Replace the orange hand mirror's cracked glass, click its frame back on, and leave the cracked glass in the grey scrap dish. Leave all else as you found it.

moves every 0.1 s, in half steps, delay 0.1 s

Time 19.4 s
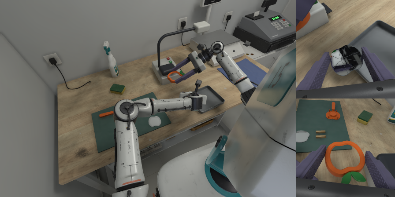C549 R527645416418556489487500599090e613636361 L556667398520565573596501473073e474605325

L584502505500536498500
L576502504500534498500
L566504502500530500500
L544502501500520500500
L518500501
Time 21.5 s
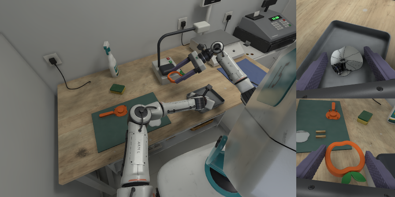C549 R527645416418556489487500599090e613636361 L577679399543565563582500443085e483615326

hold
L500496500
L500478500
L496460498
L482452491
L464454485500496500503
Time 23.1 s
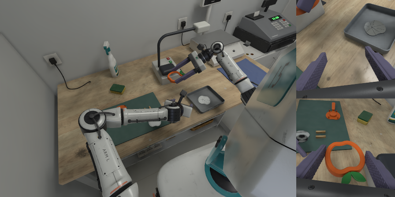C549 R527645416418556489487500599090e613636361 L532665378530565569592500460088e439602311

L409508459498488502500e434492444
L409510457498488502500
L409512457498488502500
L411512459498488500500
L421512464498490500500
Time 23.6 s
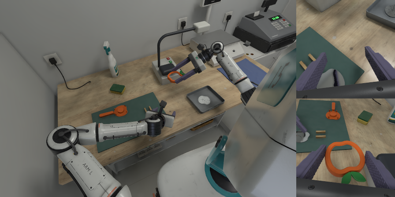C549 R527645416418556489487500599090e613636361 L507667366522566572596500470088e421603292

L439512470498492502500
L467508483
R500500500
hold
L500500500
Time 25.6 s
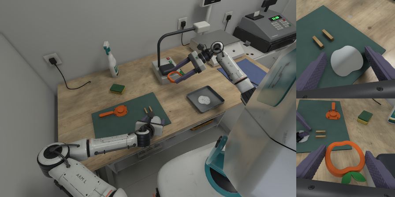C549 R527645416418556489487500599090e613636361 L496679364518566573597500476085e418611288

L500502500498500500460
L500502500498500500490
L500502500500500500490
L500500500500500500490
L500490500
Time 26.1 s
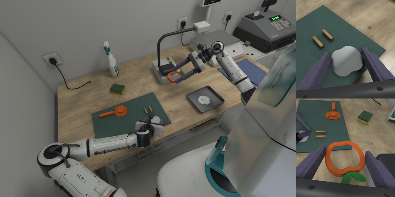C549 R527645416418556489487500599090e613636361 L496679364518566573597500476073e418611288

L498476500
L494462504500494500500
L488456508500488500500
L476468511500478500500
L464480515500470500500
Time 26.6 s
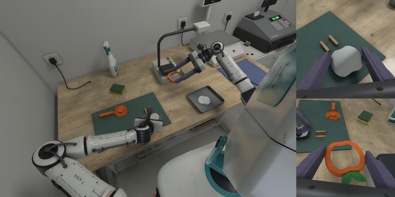C549 R527644416418556489487500599090e613636361 L493670365511567574599500486073e418606289

L457488519500464500500
L455492521500462500500
L455494519500462500500e521492529
L455494517500462500500
L455494517500462502500
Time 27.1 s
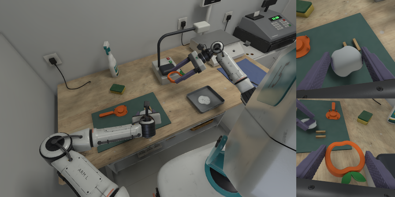C549 R527644416418556489487500599090e613635361 L481668370485567573598499521073e423604295

L455496517500462502500
L457496517502464500500
L458498515500464500500
L456498515500462500500
L458500513500462500500
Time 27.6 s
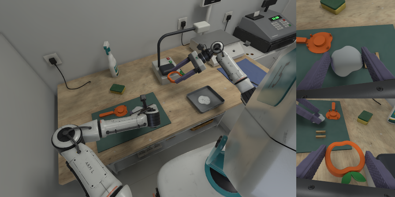C549 R527645416418556489487500599090e613636361 L468667375459567562584500555073e429605302

L460500513500464502500
L458500513500464502500
L458502513500462500500
L458502513500462500500
L460504511500464500500
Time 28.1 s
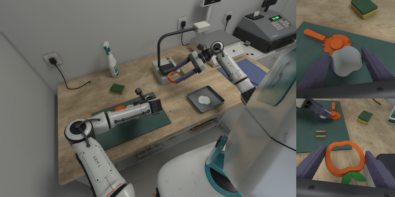C549 R527645416418556489487500599090e613636361 L457667378440567543558500581073e436607309

L462504511502464500500
L462504511502464500500
L462506511500464500500
L462508511500464502500e531506521
L464508511500464502500
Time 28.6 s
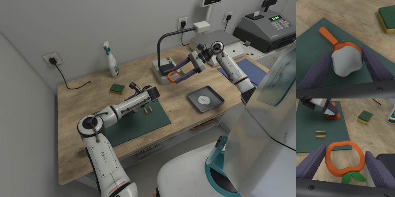C549 R527644416418556489487500599090e613635361 L445669382427567516522500597073e444610315

L468506509500468500500
L474506507502476500500
L486502504502486500500
L496500502
hold
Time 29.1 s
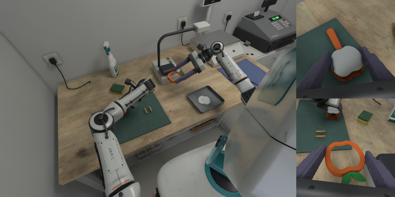C549 R527645416418556489487500599090e613635361 L440670383426567505506500600073e449612318

hold
L500506500
L498512498
L498516498500498502500
L498516498
L500514500
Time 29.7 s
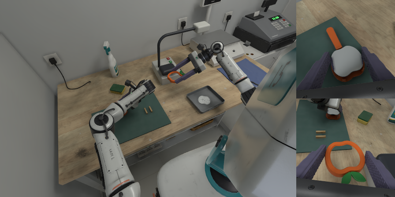C549 R527645416418556489487500599090e613635361 L440673383425566504506500600073e450614318

L500510500
L500508500
L500506500500500500515
L500504500
hold
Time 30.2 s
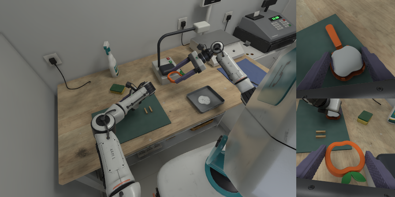C549 R527645416418556489487500599090e613635361 L440675383425566504506500600073e450615318

hold
R496502498 L500496500
R474506487500504500500 L500482500
R447514474500506500500 L498468496500502500540
R427518466500506500500 L491462480500504500500e473466483
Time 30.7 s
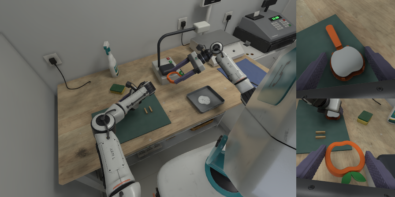C549 R523646414418557491488500599090e613638360 L440673382425566504506500600098e449613318

R415522459500506500500 L479462459500504500500e457446471
R411524457500508500500 L470468439500508500500e441434454
R413524457500508502500 L464474423500510500500e436428440
R413528457500508502500 L461480413498510500500e434446432
R413528459500508500500 L459480413498510498500e432468424
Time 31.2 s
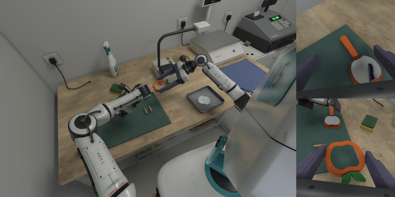C549 R499652402418556496495500600090e605645359 L432664367425566511514499599128e433597304

R413528459500508500500 L459480413498508498500
R415530457500508500500 L461478415498508500500
R415532459500508500500 L466480427498508502500
R415534459500506500500 L472484441498506500500
R415536459500506502500e443520482 L483492465498504500500
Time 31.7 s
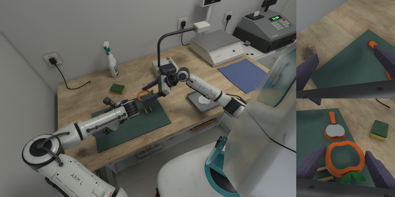C549 R475661391418557502502500600090e591650357 L422658345427566518524500597128e417594282

R419534461502508502500e443522478
R429530466502508500500
R443526472500506500500
R468514485
R492504496
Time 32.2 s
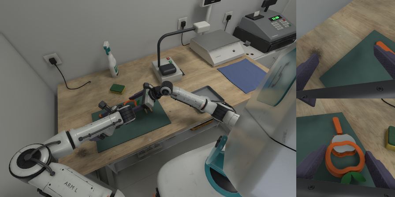C549 R455669381418556507508500600090e578653353 L421658342427566519525500597128e417594280

hold
hold
R478502501
R456502505
R446504504
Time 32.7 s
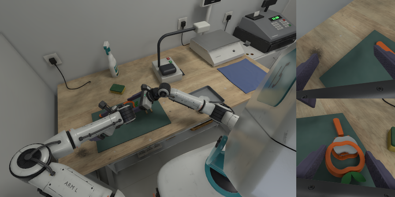C549 R452670382417556506508500600090e574651352 L421658342427566518525500597128e417594281

R450506504
R462506503
R476510501
R488512502500500500500
R494514502
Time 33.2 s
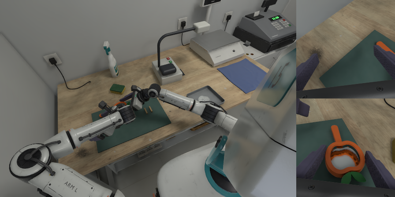C549 R441672383418556507508500600090e565648349 L421658342427566518525500597128e417594281

R498516500
R500518500
R500520502
R500522500
R500524500
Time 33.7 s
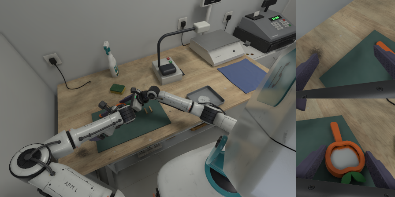C549 R440677383418556506508500600090e564650348 L421658342427566518525500597128e417594281

R502528500
R502536500
R502542500
R502544500
hold
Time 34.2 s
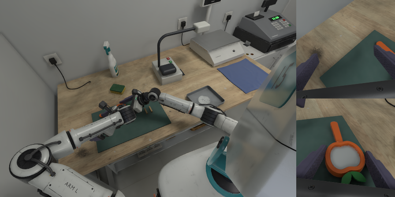C549 R440677383416553507508499600090e565651348 L421657342427566519525500597128e417594281

R502534500
R502524500
R502512500
R502502500
R502492500
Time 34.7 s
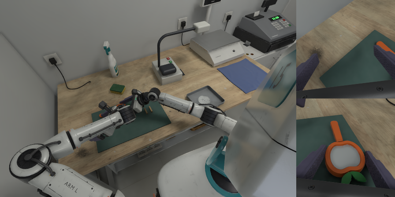C549 R440677383417555507508500600090e564650348 L421658342427566518525500597128e417594281

R502486500
R500486500
hold
hold
hold
hold
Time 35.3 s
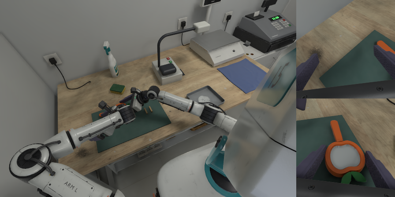C549 R441675383418557506508500600090e564649349 L421658342427566518525500597128e417594281

R500502500
R500506500
R500508500
R500508500500500500522
hold
hold
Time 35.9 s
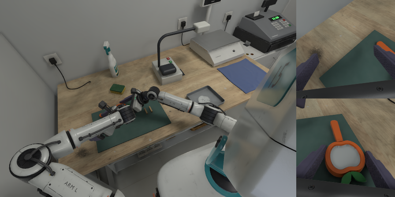C549 R441677383418557506508500600093e564649348 L421658342427566518525500597128e417594281

hold
R502500500
R506486500
R510470500
R518456499
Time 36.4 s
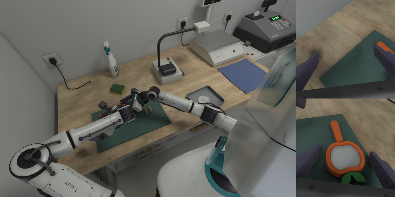C549 R441675383418556506508500600112e565649350 L421658342427566518525500597128e417594281

R528446497500500500516
R540440497
R548438496e537494519
R548446496
R538456497
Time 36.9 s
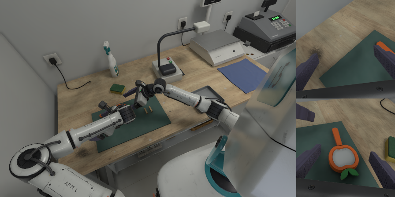C549 R453658382418556507508500600128e575647355 L421658342427566518525500597128e417594281

R520474499
hold
R500500500
hold
hold
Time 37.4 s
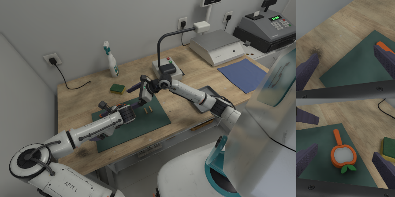C549 R455655381418556507508500600128e577646356 L421658342427566518525500597128e417594281

hold
hold
hold
hold
hold
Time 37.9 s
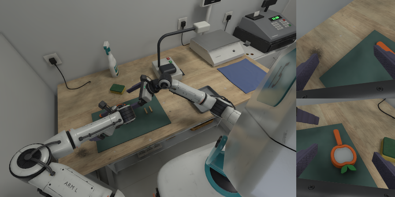C549 R456655382418556507508500600128e577646356 L421658342427566518525500597128e417594281

done
